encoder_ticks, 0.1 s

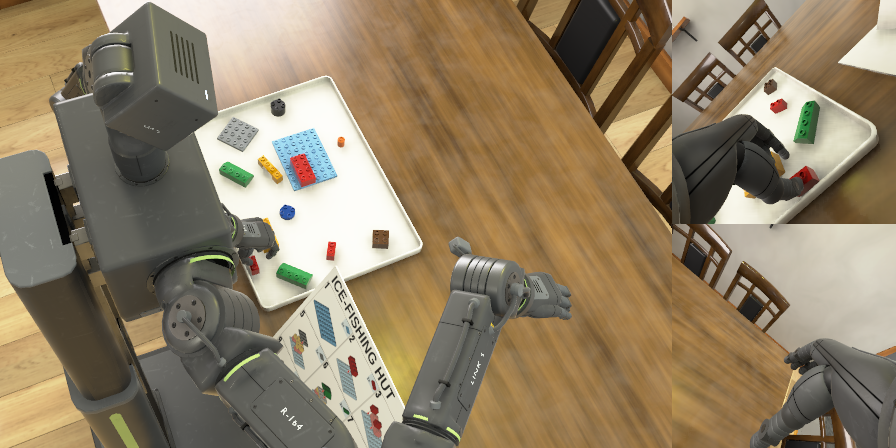R joints 123 74 -112 121 75 -69 50, 490 -297 1196, 0 0 -100, 100 0 0, 81, tips 13 -10 103, 18 89 104, 3 90 105, -11 90 102, -24 88 86. L joints -19 36 -57 122 -34 -67 74, 222 101 795, 0 0 -100, -100 0 0, 15, tips 13 -19 104, 13 -57 105, 6 -36 62, -9 -34 55, -18 -33 50. Torso joints 836. Base. Camera 21 -676 2377, 20 44 -88, 93 -36 3
3444,2888,776,3425,2901,1266,2620,81,13,-10,103,18,89,104,3,90,105,-11,90,102,-24,88,86,1829,2456,1396,3433,1656,1281,2886,15,13,-19,104,13,-57,105,6,-36,62,-9,-34,55,-18,-33,50,836,0,0,2048

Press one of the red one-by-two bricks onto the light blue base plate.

3444,2888,776,3425,2901,1266,2620,81,13,-10,103,18,89,104,3,90,105,-11,90,102,-24,88,86,1846,2451,1403,3427,1677,1282,2874,16,13,-18,104,13,-60,105,6,-36,63,-9,-34,56,-18,-33,51,836,0,0,2048
